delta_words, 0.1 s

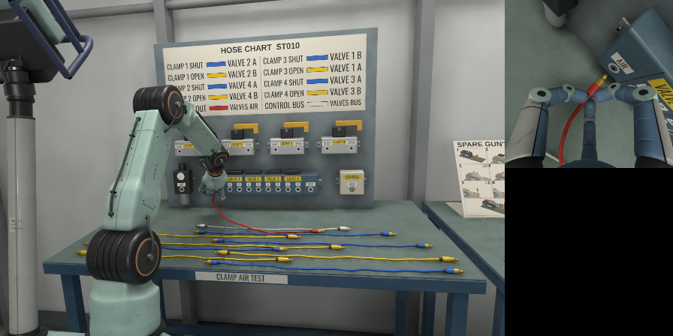R -167 373 1359, -13 77 62, 99 3 17, 10, tips 0 -11 132, 15 8 130, -8 6 132. Base. Camera 463, -1 19 98, 100 4 0

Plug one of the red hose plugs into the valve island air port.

R right 1 down 1 away 6 tipaway 0 close 10t500502498i499500500m504496496 B500500500
